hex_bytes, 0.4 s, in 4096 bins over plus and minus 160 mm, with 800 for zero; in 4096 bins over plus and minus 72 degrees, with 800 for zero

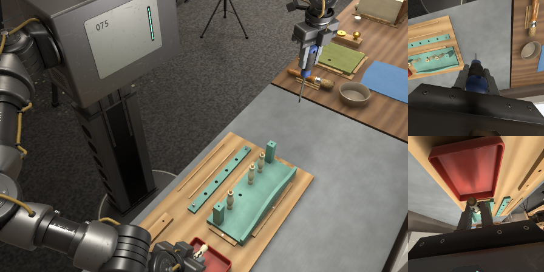R -37 821 358, 37 80 47, -82 5 56, 18. L 279 603 828, 0 100 0, 89 -1 46, 32. Base. Camera 925, -1 74 67, 100 2 0

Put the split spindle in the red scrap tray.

8AB8098577F57C5873FFF800800800800800800FFF800800800
